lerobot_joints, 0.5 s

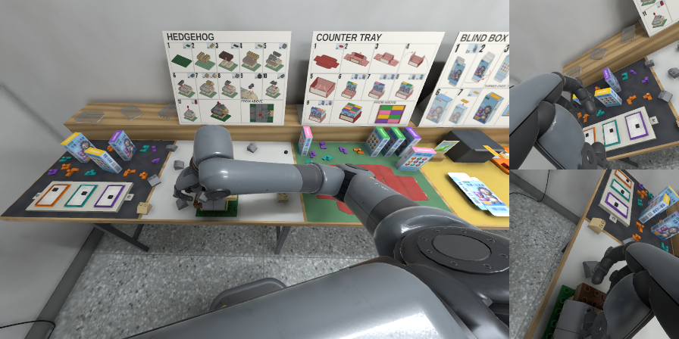R joints 47 31 -56 129 49 -87 25, 403 73 61, -3 -14 -99, 43 89 -14, 22, tips 17 20 106, 26 73 109, 6 44 75, -13 40 67. L joints 108 137 -79 140 105 -74 29, 397 386 304, 1 -1 -100, -100 -2 -1, 22, tips 18 -20 107, 26 -73 109, 6 -44 75, -13 -40 67. Torso joints 529. Head -14 51. Camera 122 -19 499, 62 -15 -77, -24 -97 0
{"right_j1.pos": 47.1, "right_j2.pos": 31.0, "right_j3.pos": -55.5, "right_j4.pos": 129.0, "right_j5.pos": 48.7, "right_j6.pos": -86.8, "right_j7.pos": 24.8, "right_grip.pos": 23, "right_thumb_x.pos": 17.2, "right_thumb_y.pos": 19.7, "right_thumb_z.pos": 106.3, "right_index_x.pos": 26.4, "right_index_y.pos": 72.9, "right_index_z.pos": 108.6, "right_middle_x.pos": 5.6, "right_middle_y.pos": 43.7, "right_middle_z.pos": 74.8, "right_ring_x.pos": -13.1, "right_ring_y.pos": 40.3, "right_ring_z.pos": 66.7, "left_j1.pos": 108.3, "left_j2.pos": 137.4, "left_j3.pos": -78.9, "left_j4.pos": 139.9, "left_j5.pos": 104.6, "left_j6.pos": -73.7, "left_j7.pos": 29.1, "left_grip.pos": 23, "left_thumb_x.pos": 17.6, "left_thumb_y.pos": -19.8, "left_thumb_z.pos": 107.3, "left_index_x.pos": 26.3, "left_index_y.pos": -72.7, "left_index_z.pos": 108.9, "left_middle_x.pos": 5.6, "left_middle_y.pos": -43.8, "left_middle_z.pos": 74.8, "left_ring_x.pos": -13.1, "left_ring_y.pos": -40.2, "left_ring_z.pos": 66.6, "t1.pos": 528.9, "pan.pos": -14.1, "tilt.pos": 50.7}

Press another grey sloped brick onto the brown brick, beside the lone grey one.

{"right_j1.pos": 49.7, "right_j2.pos": 30.2, "right_j3.pos": -52.7, "right_j4.pos": 128.0, "right_j5.pos": 51.8, "right_j6.pos": -88.4, "right_j7.pos": 24.7, "right_grip.pos": 28, "right_thumb_x.pos": 17.3, "right_thumb_y.pos": 17.4, "right_thumb_z.pos": 108.8, "right_index_x.pos": 26.4, "right_index_y.pos": 74.9, "right_index_z.pos": 108.6, "right_middle_x.pos": 5.6, "right_middle_y.pos": 43.8, "right_middle_z.pos": 75.0, "right_ring_x.pos": -13.4, "right_ring_y.pos": 40.8, "right_ring_z.pos": 66.2, "left_j1.pos": 108.2, "left_j2.pos": 137.2, "left_j3.pos": -78.9, "left_j4.pos": 139.7, "left_j5.pos": 104.6, "left_j6.pos": -73.6, "left_j7.pos": 29.0, "left_grip.pos": 23, "left_thumb_x.pos": 17.7, "left_thumb_y.pos": -19.9, "left_thumb_z.pos": 107.3, "left_index_x.pos": 25.9, "left_index_y.pos": -72.1, "left_index_z.pos": 108.8, "left_middle_x.pos": 5.6, "left_middle_y.pos": -43.8, "left_middle_z.pos": 74.4, "left_ring_x.pos": -13.3, "left_ring_y.pos": -40.4, "left_ring_z.pos": 67.0, "t1.pos": 528.7, "pan.pos": -14.1, "tilt.pos": 50.7}
